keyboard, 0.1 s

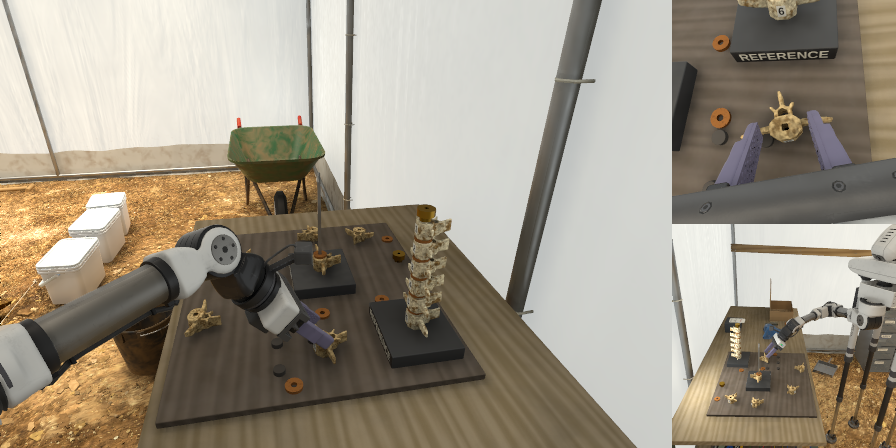R -28 441 514, 60 76 26, 40 -1 -92, 47. Base. Camera 502, 0 45 89, 100 0 0

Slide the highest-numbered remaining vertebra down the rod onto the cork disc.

> f4
